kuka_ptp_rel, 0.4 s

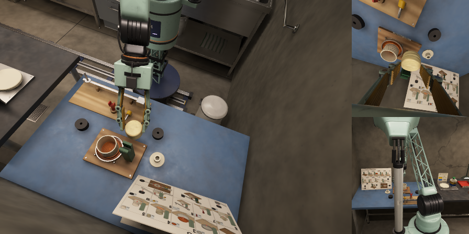R joints -15 41 121 -3 -17 2, 846 224 194, 56 17 -81, -28 96 1, 70. Torso joints 224. Camera 1091 401 830, -48 -4 -88, -33 94 13

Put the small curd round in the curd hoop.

PTP_REL {A1 5.39, A2 0.69, A3 -4.10, A4 -1.49, A5 3.41, A6 1.36}
GRIP(67.8)
